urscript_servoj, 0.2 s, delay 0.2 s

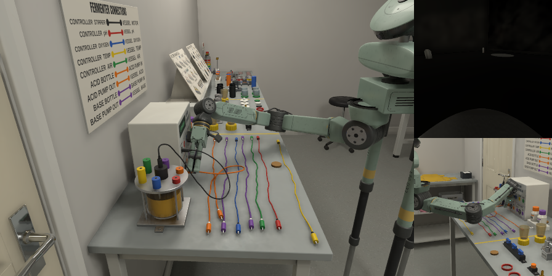R joints 47 82 -69 84 110 -77 38, 831 87 55, 13 69 -72, 1 -72 -69, 13. Torso joints 589. Base. Camera 692 969 528, 9 -92 -37, -100 -8 -4
servoj([0.8230, 1.4260, -1.2120, 1.4628, 1.9181, -1.3450, 0.6560])
rq_move(228)
set_torso([0.589])
set_base([0.000, 0.000, 0.0000])

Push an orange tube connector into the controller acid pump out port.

servoj([0.8058, 1.4250, -1.2083, 1.4317, 1.9109, -1.3426, 0.6414])
rq_move(255)
